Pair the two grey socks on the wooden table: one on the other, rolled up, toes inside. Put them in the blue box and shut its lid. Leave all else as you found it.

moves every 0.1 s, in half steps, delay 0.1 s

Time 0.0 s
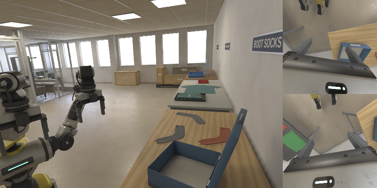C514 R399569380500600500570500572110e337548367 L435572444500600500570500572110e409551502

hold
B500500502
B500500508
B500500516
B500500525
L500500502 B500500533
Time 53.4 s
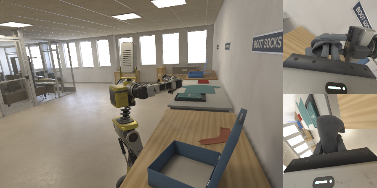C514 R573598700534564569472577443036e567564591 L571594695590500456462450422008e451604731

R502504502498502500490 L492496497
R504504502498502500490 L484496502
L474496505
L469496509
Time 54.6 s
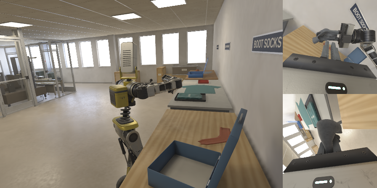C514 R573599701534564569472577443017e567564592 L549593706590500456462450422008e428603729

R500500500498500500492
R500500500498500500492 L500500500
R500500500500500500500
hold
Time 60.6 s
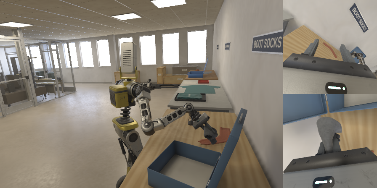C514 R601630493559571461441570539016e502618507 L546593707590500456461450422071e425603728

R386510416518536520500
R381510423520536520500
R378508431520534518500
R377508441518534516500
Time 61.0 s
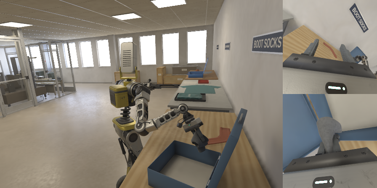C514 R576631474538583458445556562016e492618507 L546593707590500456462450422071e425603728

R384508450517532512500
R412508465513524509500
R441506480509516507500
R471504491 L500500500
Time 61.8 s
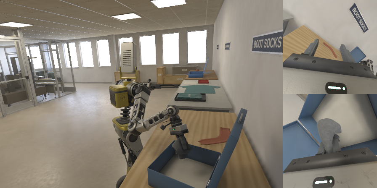C514 R549632461519591462458542580016e482618509 L546593707590500456462450422071e425603728

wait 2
R506518497
R511538493500500500500
R515562486
R518582484
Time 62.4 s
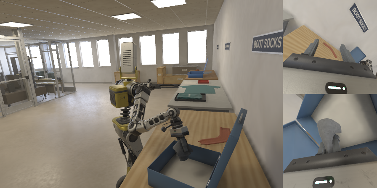C514 R550636461519590462458543580016e482619510 L546593707590500456462450422071e425603728

R519590486
R513590491
R506584497
R500578502
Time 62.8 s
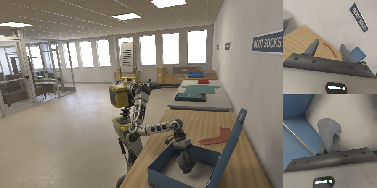C514 R554655457519591462458542580016e483623513 L546593707590500456462450422071e425603728

R497564506
R493548511
R493532513
R493522513502500500524
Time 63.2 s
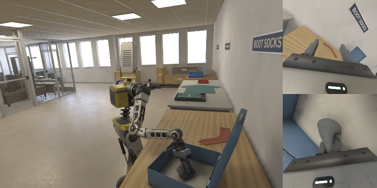C514 R553669459520590462458543580016e482627517 L546593707590500456462450422071e425603728

hold
R498502502502500502535
R500494498
R500496498
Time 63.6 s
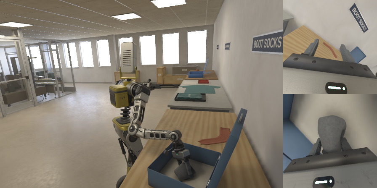C514 R553670460520590462458543580061e481628519 L546593707590500456462450422071e425603728

R502492496
R502492496
R500494498
hold
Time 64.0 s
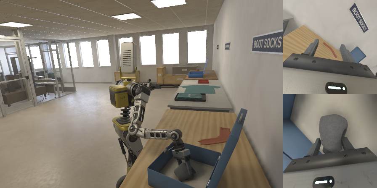C514 R553669460519591463458542580062e481627518 L546593707590500456462450422071e425603728

hold
hold
R500498500500500500508
R498490504
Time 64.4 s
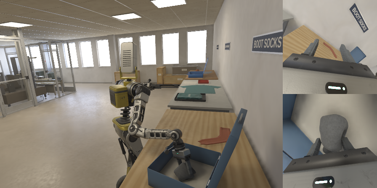C514 R553669460519591463458542580064e481627518 L546593707590500456462450422071e425603728

R495478509500500500505
R492460515
R490444521
R492428519e493492495
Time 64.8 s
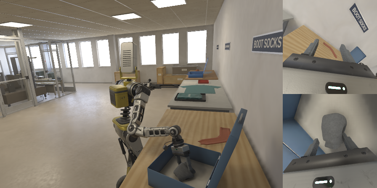C514 R552662462519591463458542580075e480626517 L546593707590500456462450422071e425603728

R493416513500500500503
R499404506
R506396497498498500505
R521396486496494496500
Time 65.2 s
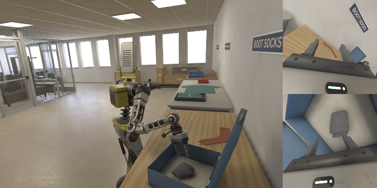C514 R551643465520591462458542580083e479623514 L546593707590500456462450422071e425603728

R533398474493490495505
R546402465491486493500
R556404458489482491505
R559404453489480489500
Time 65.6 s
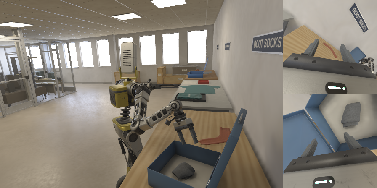C514 R559620458527587459453549573093e487614505 L546593707590500456462450422071e425603728

R559402453489480489505
R559402455487480489500
R559402455487480489505
R559404455487480489500
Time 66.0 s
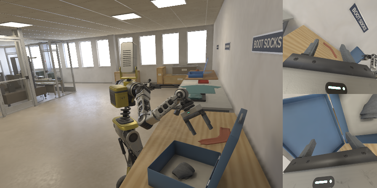C514 R572599448540581458446558561103e499602497 L546593707590500456462450422071e425603728

R557404455487482489500
R556408458487482489500
R550416462489484491500
R539436470491488493500
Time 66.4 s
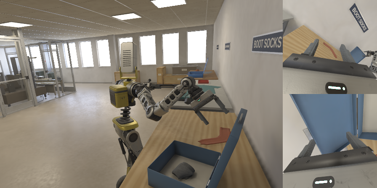C514 R585578439553574458443567547103e513589494 L546593707590500456462450422071e425603728

R526460481493492495503e537472506
R511480489e523488506
R502494496
hold
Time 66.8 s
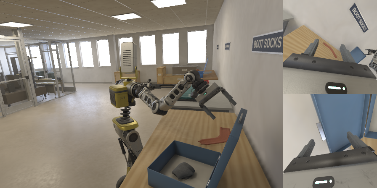C514 R590570435557571459443570542106e522581495 L546593707590500456462450422071e425603728

hold
hold
hold
R511514491
R522530483
